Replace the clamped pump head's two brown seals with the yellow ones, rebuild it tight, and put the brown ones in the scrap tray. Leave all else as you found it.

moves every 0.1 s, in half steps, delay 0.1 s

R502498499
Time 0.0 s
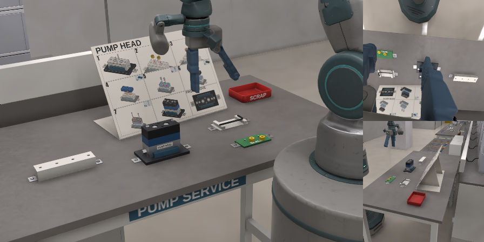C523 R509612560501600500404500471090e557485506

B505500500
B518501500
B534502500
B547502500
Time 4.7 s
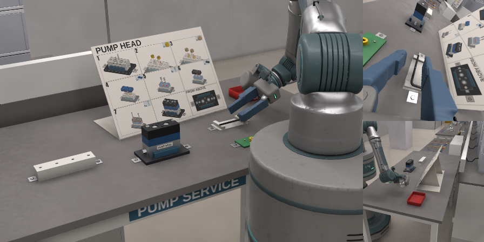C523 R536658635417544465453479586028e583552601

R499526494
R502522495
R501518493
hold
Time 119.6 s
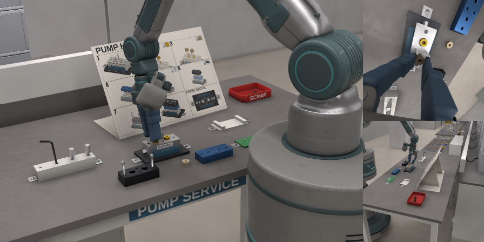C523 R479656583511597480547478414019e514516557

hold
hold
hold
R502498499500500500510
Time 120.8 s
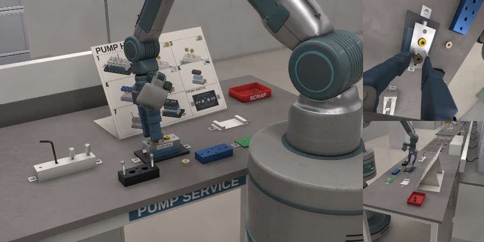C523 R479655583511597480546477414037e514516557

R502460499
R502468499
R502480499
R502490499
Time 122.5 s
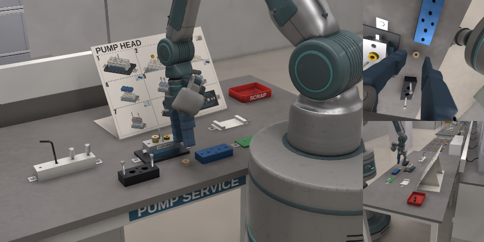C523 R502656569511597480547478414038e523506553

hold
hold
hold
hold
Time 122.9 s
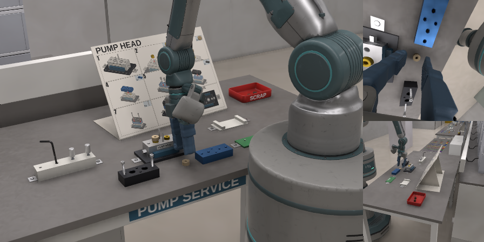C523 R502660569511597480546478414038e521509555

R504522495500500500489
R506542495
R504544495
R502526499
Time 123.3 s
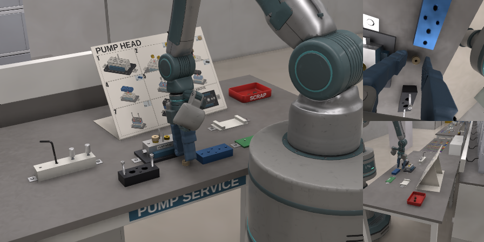C523 R503666568511597480546477414030e519512557

R503512501
R501508502
hold
hold
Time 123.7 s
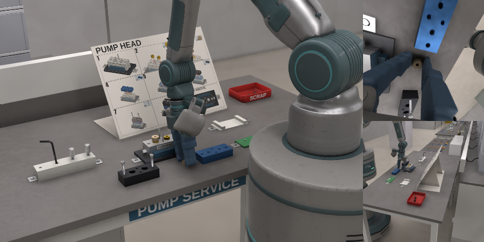C523 R503669569511598480546478414026e517515559

hold
R502500499498500501486
hold
hold
hold
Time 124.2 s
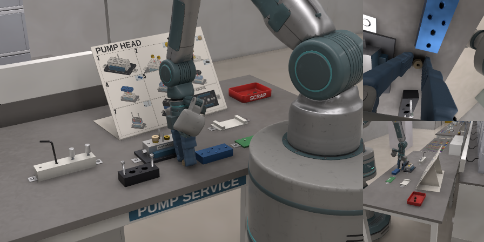C523 R503669569510597480547478414020e517515560

hold
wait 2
R504500498500500500490
hold
hold
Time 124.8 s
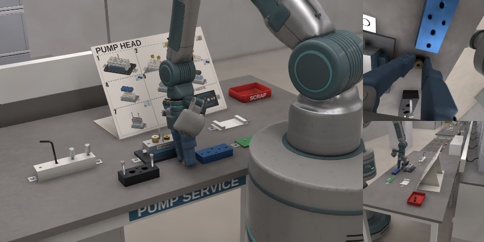C523 R503669569510597480547477414019e517516560

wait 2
R502478499
R502456499
R501426497
R504410498
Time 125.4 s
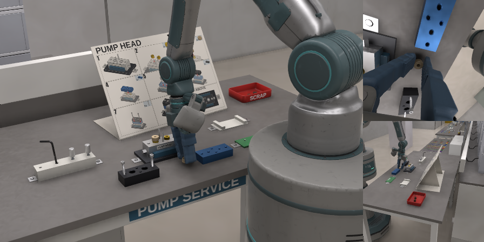C523 R503665569510597480547478414019e519513558

R498406505
R491416518
R474442541499500498500
R460468561
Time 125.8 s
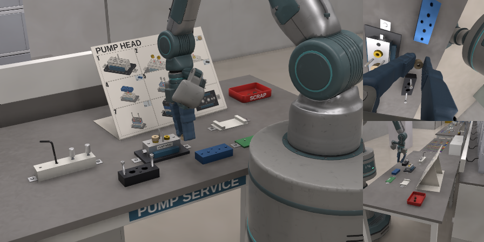C523 R502648570510598480547478414019e527501550

R451492575
R452504577
R464516557
R479524533
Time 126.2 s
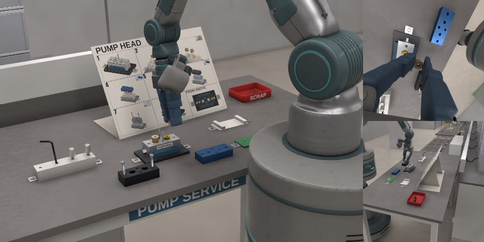C523 R493645584511597479546476415019e525506555

R492518511
hold
R502498499
R504498498
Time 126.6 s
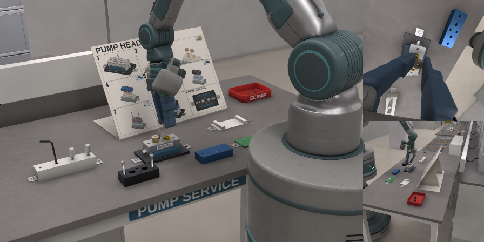C523 R489649589511597480546477414019e522510558

hold
R504510498
R504532498
R504542498
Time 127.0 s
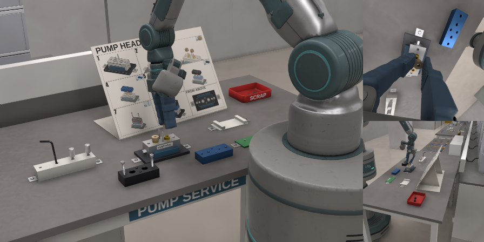C523 R490650588511597480546477414019e522510558

R502532499
R502514499
R502506499
R502504499
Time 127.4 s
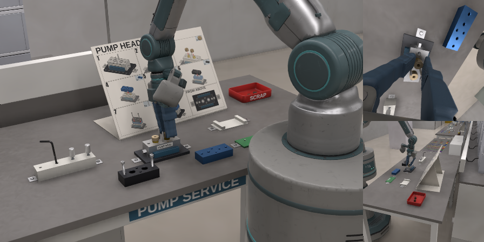C523 R490656588511597480546477414019e520515561

hold
hold
hold
R502498499500500500510
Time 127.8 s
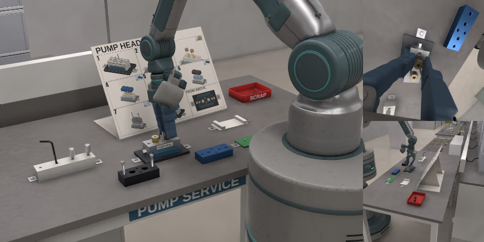C523 R490657589511597480546477414019e520515561

R502498499500500500508
hold
hold
R503496496
R504490495
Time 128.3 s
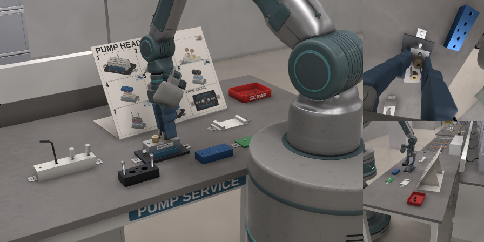C523 R490657589511597480546477414027e519515561

R504480495500500500515
R504468495
R504460498
R502462499
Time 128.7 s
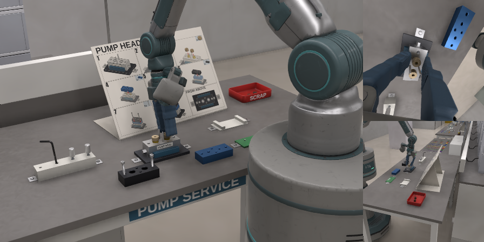C523 R490654588511597480546477414037e521513560

R502468499
hold
R504492498
hold
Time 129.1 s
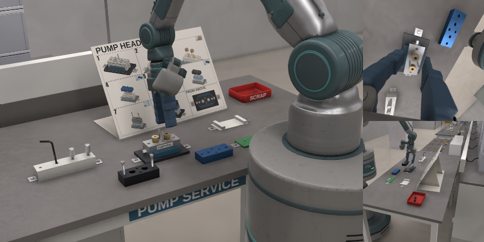C523 R490648588511597480546477414042e523510558

hold
R504494498503500501500
R514484493504500503500
R531474486506500503518
R561480478510500506500
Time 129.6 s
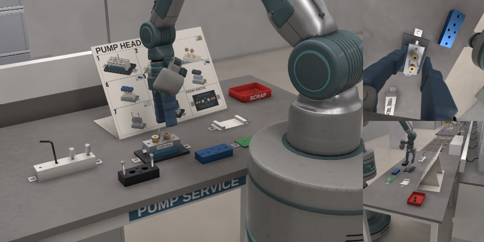C523 R491647588510598481546478414042e524508557

R587496468513500507500
R601510461513500507500
R603516460514500506500
R595532462515500508500
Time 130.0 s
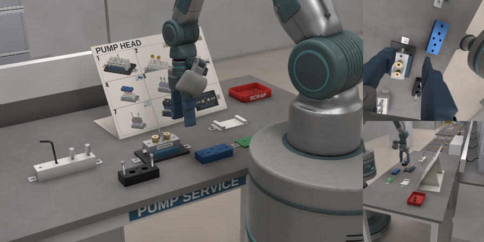C523 R506646582506599489547487413060e533499552

R583546468514500506500
R554554479512500505500
R527548491508500503500
R509530495
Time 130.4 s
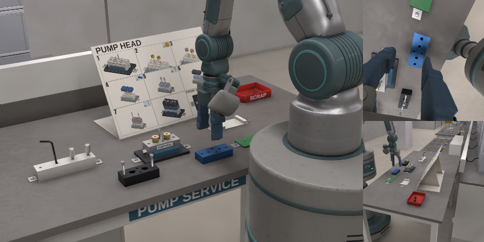C523 R522654576501600498548498412060e537499554

hold
R502498499501500502500
hold
R502498499
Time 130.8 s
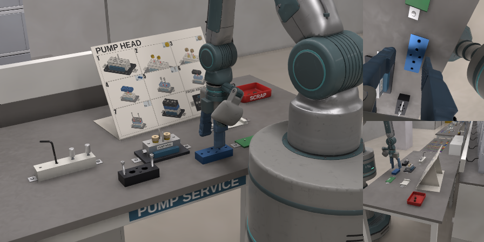C523 R523659575500600500548500412060e536501557

hold
R501508497500500500494
R503524496
R504538495499500498500
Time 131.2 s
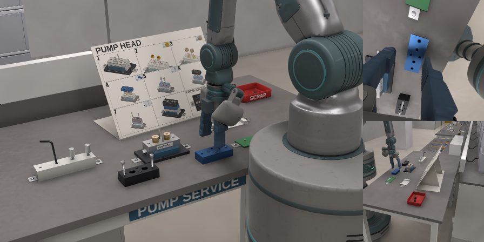C523 R523659575499600500548500412060e535502557

R504542498
R500534500
R500522500
R501510502
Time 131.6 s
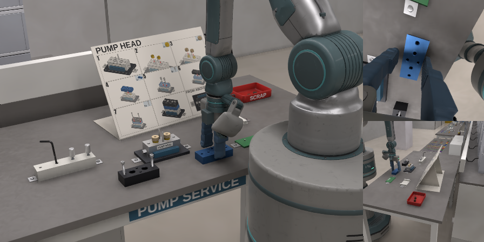C523 R523667575500600500548499412054e531508563

hold
hold
hold
R501498497501500502479
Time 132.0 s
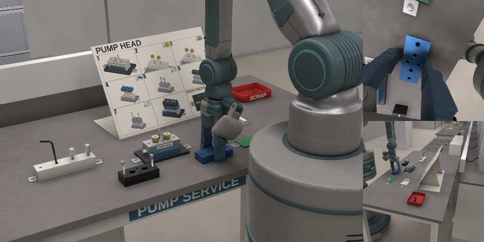C523 R523669576500600500548500412054e530510564

hold
R502498499500500500500
hold
hold
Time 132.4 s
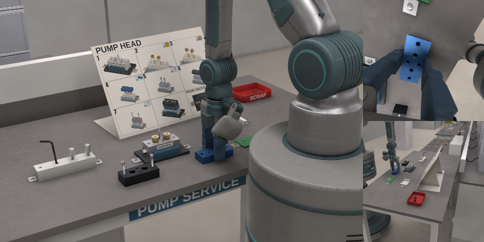C523 R523669576500600500548500412043e530510564

hold
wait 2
R502476499
R502452499
R501422497
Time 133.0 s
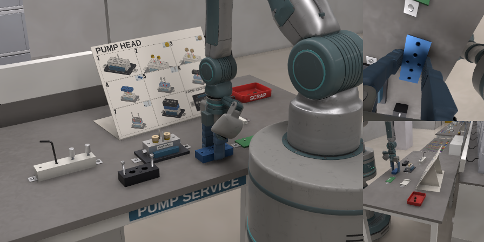C523 R523666576500600500548500412043e531509563

R501406497
R488402502
R469412505
R438440512
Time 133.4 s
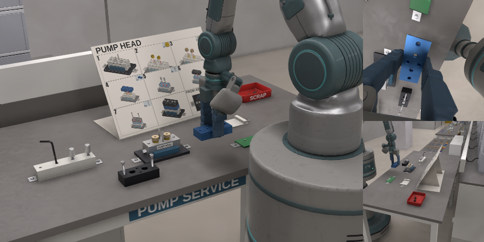C523 R521649576500600500548500412043e539496551

R414466517
R400488520
R398496521
R400502520
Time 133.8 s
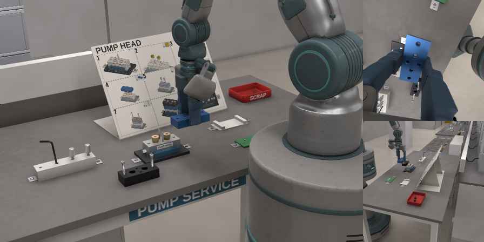C523 R504643580501600500548499412043e536494545

R406506519
R430516513
R459524508
R485518501
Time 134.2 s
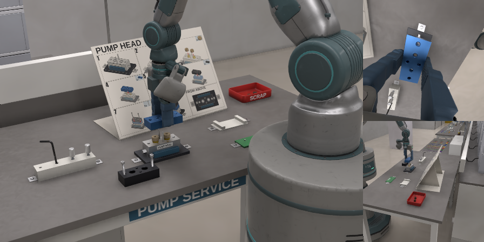C523 R487646583501600500548499412043e526501547

hold
R504496498
hold
hold
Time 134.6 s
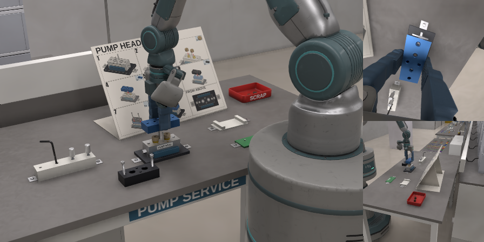C523 R486648583500600500548500412043e524503548

R503502501502500499500
R503508501
R504512498
R504514498
R504516498
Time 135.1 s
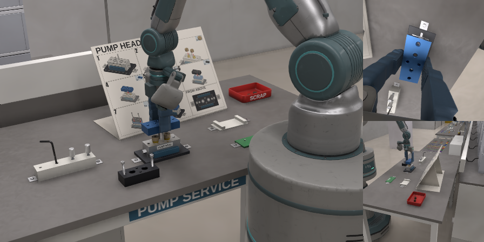C523 R486650584501600500548500412043e523504549

R502520499
R504524498
R504524498
R504520498
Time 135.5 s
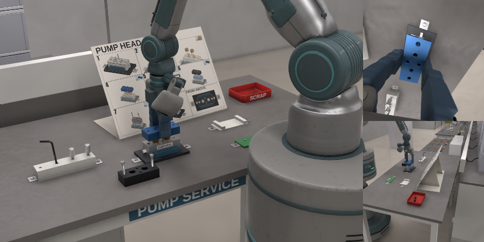C523 R486654584501600501548500412043e520507551

R504516498
hold
hold
hold
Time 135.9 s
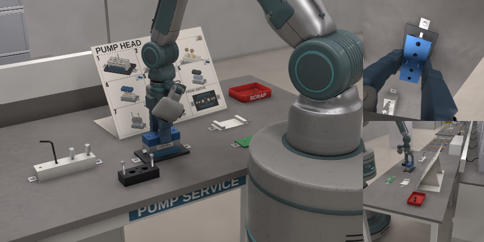C523 R486658584501600501548500412043e519509552

R504500498500500500510
hold
hold
hold
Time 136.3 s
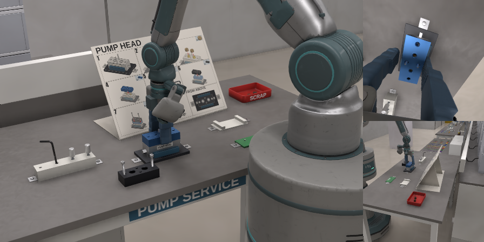C523 R486658584501600500548500412053e518509553

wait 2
R504494498
R504488495
R504470495
R501452497
R485436497
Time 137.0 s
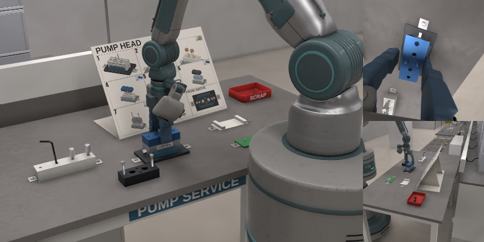C523 R486656583501600501548500412053e520508551

R467434492500500500482
R435452487
R408478482
R393498481
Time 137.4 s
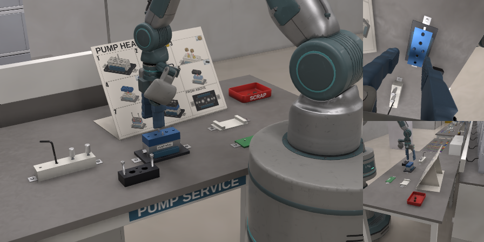C523 R479645582500600501548501412053e522502546

R391502480
R393504481499500503500
R392504479
R395506480
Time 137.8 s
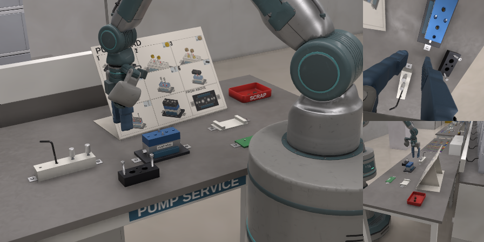C523 R457645578502600501548500412036e511510543

R400510482
R426518487
R452524491
R479516495
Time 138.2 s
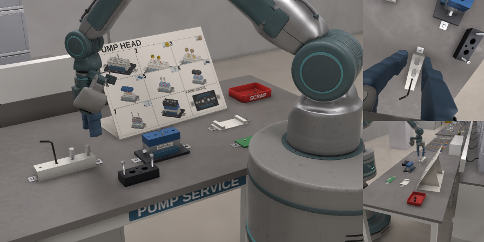C523 R437648575501600500548500412036e500520541

hold
hold
R504498498499500503500
R502498499
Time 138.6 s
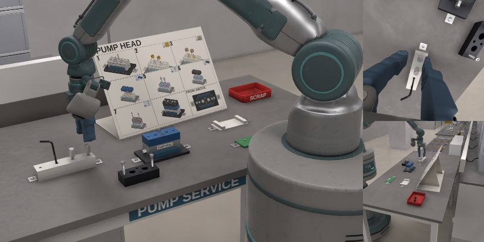C523 R434650575501600500548500412036e498522541

hold
hold
hold
R505510497500500500489
R506524495
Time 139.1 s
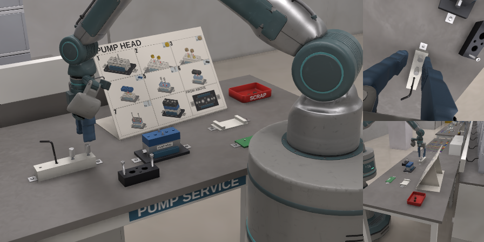C523 R434651575500600500548500412036e498522541

R504538495
R502540499
R501530502
R500516504
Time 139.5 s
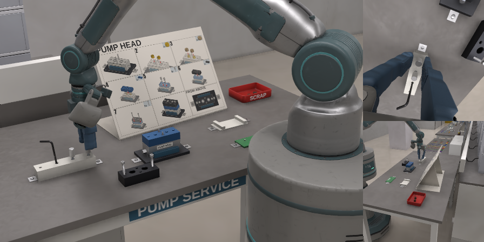C523 R434657574500600500548500412025e496526542

hold
hold
hold
R502498499500500500483
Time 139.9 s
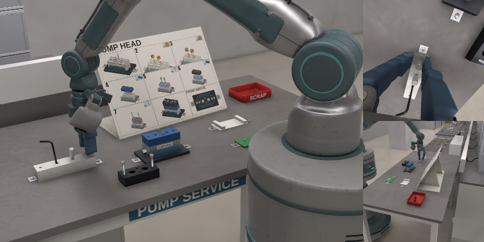C523 R434660575500600500548500412025e495528543

hold
hold
hold
hold
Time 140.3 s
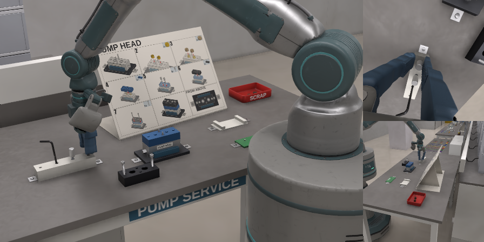C523 R434660575500600500548499412014e495528543

hold
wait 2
R504474498
R504450498
R504424498
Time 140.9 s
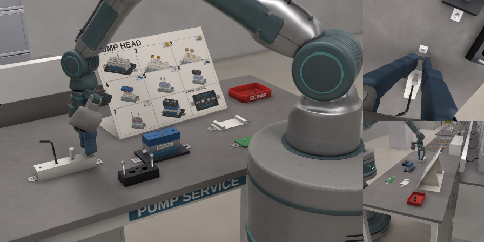C523 R434659575501600500548499412013e495528543

R509414500
R532412506
R561424514
R589450524500500500500
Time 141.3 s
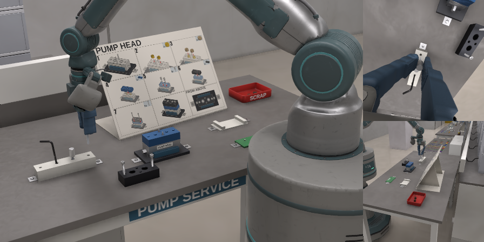C523 R436643575500600500548500412013e502517540

R605474529
R614490529
R614492529
R617492530
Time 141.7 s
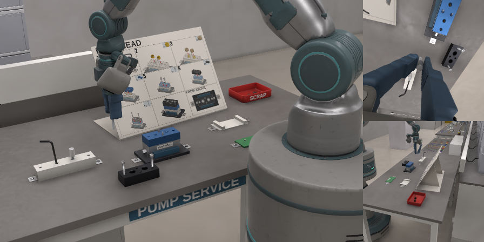C523 R456637581499600500548500412013e514506542

R615492531
R612498530
R604508527
R577524519
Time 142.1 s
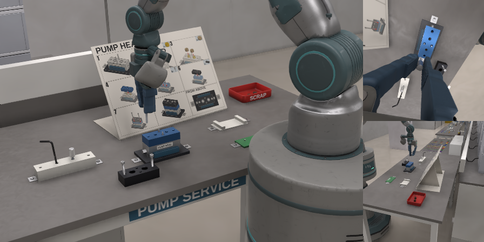C523 R478636587499600500548500412013e526499545

R546534510
R520526503
hold
hold
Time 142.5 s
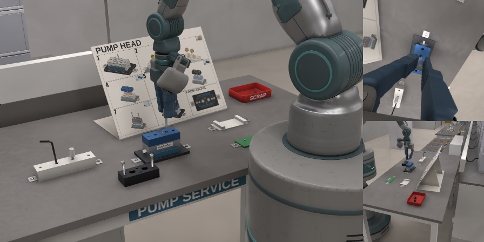C523 R489641590500600500548500412013e529500549

hold
hold
R499506498
R499514498
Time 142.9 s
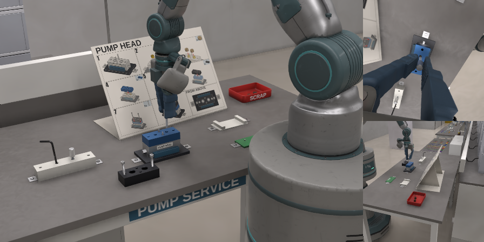C523 R489641590500600500548500412013e529500549

R499518498
R502516499
R502520499
R504526498
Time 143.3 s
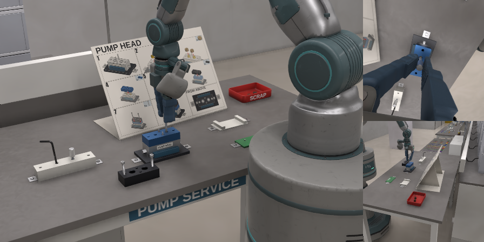C523 R489645590500600500548500412013e527502550

R502528499
R502526499
R504520498
R504514498
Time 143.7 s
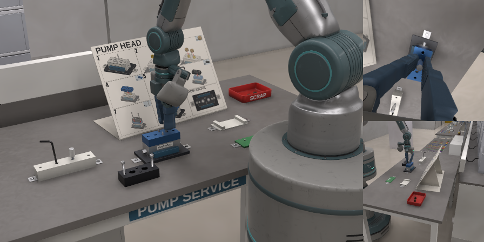C523 R489651590500600500548500412013e524505553

hold
R502500499
hold
hold
R502500499500500500511
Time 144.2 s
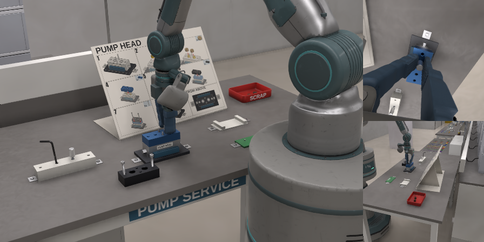C523 R489653590500600500548500412013e524506554

hold
hold
hold
R504496498
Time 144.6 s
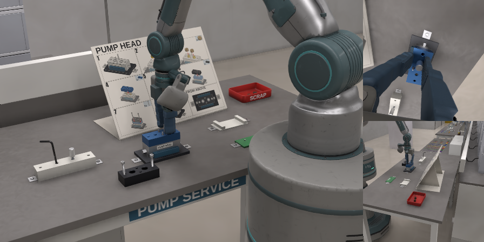C523 R489653590500600500548500412024e523507554

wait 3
R503494496
R503488496
R503468496
R500450496
